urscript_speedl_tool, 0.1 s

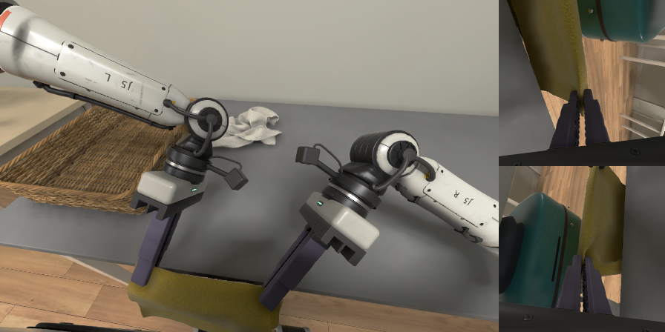R 30 322 48, -60 59 -54, 9 72 69, 4. L -165 322 78, -37 67 -65, -9 -72 -69, 8. Base. Head 6 46. Camera 1169, 0 72 70, 100 0 0

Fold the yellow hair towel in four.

speedl(in_tool([0.000, 0.000, 0.000, 0.00, 0.00, 0.00]), a=5) # right
rq_move(255) # right
speedl(in_tool([0.000, 0.000, 0.000, 0.00, 0.00, 0.00]), a=5) # left
rq_move(246) # left
set_base([0.000, 0.000, 0.00])
set_head([0.00, 0.00])
